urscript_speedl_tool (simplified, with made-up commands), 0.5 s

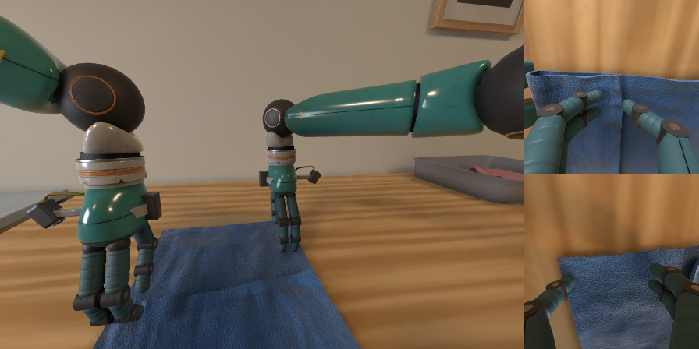R 42 237 354, 2 100 -10, 15 -10 -98, 96, tips 0 -57 146, 12 56 147, -12 56 147. L -164 217 180, 1 99 -13, -15 13 98, 25, tips 0 22 145, 12 -19 146, -12 -20 146. Base. Head -9 17. Camera 261, 0 30 95, 100 0 0

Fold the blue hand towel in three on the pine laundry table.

right: speedl(in_tool([0.000, 0.000, 0.000, 0.00, 0.00, 0.00]), a=5)
right: rq_move(60)
right: set_thumb([0.000, 0.000, 0.000])
right: set_index([0.000, 0.000, 0.000])
right: set_middle([0.000, 0.000, 0.000])
left: speedl(in_tool([0.003, 0.006, 0.019, 0.00, 0.00, 0.00]), a=5)
left: rq_move(200)
left: set_thumb([0.000, 0.000, 0.000])
left: set_index([0.000, 0.000, 0.000])
left: set_middle([0.000, 0.000, 0.000])
set_base([0.000, 0.000, 0.000])
set_head([0.00, 0.00])
